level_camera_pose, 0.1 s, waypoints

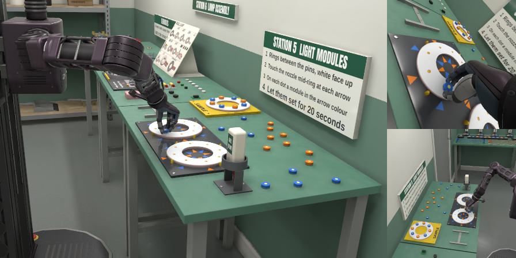R -77 491 1354, 0 100 1, 65 0 76, 17, tips 12 23 104, 20 53 105, 5 53 105, -8 35 47, -18 35 43. Base. Camera 1303, 1 34 94, 100 -4 0
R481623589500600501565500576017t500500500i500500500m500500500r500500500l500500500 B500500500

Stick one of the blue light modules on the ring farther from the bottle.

R481623588500600501565500576021t500496500i500504500m500504500r500499501l500499501
